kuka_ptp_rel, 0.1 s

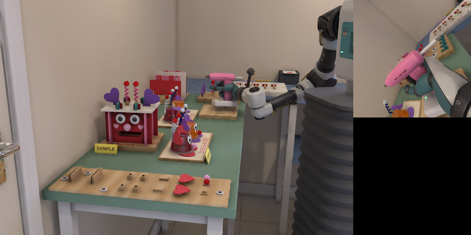R joints -26 40 102 -59 -71 -162, 358 -545 115, 91 -42 -1, -42 -91 0, 0, tips 17 19 124, 19 34 103, 5 35 101, -9 24 74, -18 24 84. Torso joints 360. Base. Camera 774 1088 434, -14 -95 -27, -99 15 0

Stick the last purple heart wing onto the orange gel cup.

PTP_REL {A1 0.08, A2 -0.43, A3 -0.47, A4 -0.56, A5 0.27, A6 0.36}
GRIP(0.0)
